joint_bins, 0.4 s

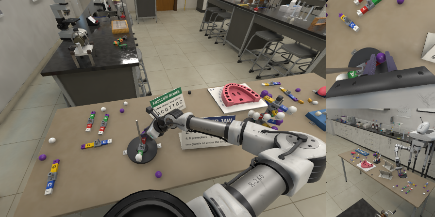R joints 81 92 -112 124 -83 32 -21, 672 -16 52, 35 56 -75, 81 -58 -6, 27. Torso joints 681. Base. Head -13 46. Camera 244 -18 654, 68 -15 -72, -22 -98 0

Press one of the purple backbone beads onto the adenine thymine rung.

128 127 127 127 127 127 127 41 127 128 128 128 128 128
